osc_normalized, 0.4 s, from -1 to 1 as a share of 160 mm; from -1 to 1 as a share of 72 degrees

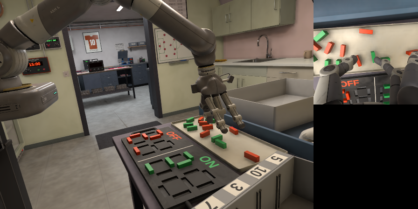R 737 -105 71, 8 -4 -100, 1 -100 4, 47, tips 0 -36 176, 30 123 159, 0 34 178, -30 123 158. Camera 398 -765 337, 19 95 -24, 97 -22 -11

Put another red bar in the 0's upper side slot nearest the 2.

[0.422, 0.014, -0.067, 0.004, -0.020, -0.021, 0.38, 0.000, 0.000, 0.000, 0.000, 0.000, 0.000, 0.000, 0.000, 0.000, 0.000, 0.000, 0.000]
